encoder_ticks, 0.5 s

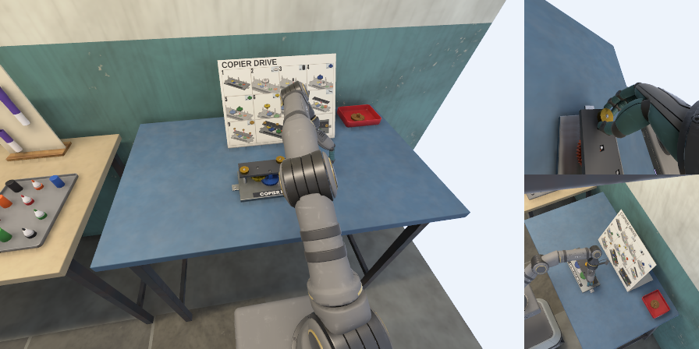R joints -11 48 -29 54 -10 102 120, 515 -118 74, 0 0 -100, -70 -72 0, 21, tips 13 22 105, 20 56 106, 5 55 105. Torso joints 440. Base. Head -9 47. Camera 19 146 573, 68 -11 -73, -16 -99 0
1926,2597,1715,2665,1933,3204,3415,21,13,22,105,20,56,106,5,55,105,440,0,0,2048,1943,2579

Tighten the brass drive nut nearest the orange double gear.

1830,2334,1741,3062,1727,2782,3094,31,13,17,105,20,62,106,5,62,105,440,0,0,2048,1943,2579
